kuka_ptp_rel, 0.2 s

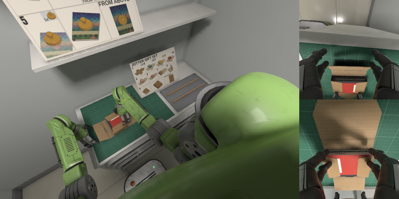R joints -11 -4 48 54 150 118 -31, 508 -72 892, -1 18 -98, -100 -6 0, 96, tips 18 -56 146, 18 56 147, -18 55 147, -18 -56 147. L joints 0 -9 46 64 143 126 -40, 495 165 898, 1 -13 -99, 100 6 0, 111, tips 19 64 147, 18 -64 147, -18 -64 147, -18 64 147. Torso joints 813. Base. Camera 93 -39 1649, 47 -31 -82, -55 -84 0

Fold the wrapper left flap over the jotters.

R: GRIP(95.6)
L: PTP_REL {A1 0.34, A2 0.63, A3 -1.95, A4 -0.20, A5 2.20, A6 -2.51, A7 1.06}
L: GRIP(111.4)
